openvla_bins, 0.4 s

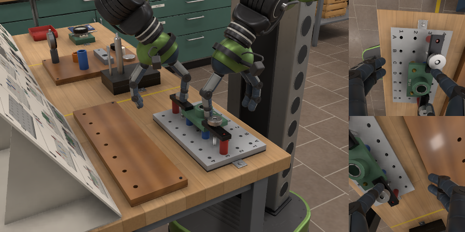R -32 -42 871, 4 88 48, -99 8 -7, 83, tips 0 -53 145, 12 48 147, -12 48 147. L 121 -18 821, 4 88 48, -90 24 -37, 85, tips 0 55 145, 12 -48 147, -12 -48 147. Base. Camera 468, -3 -88 -48

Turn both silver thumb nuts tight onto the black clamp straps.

122 121 142 128 128 128 151 128 130 128 128 128 128 128 128 128 140 133 117 128 128 128 152 128 125 128 128 128 128 128 128 128 128 128 128
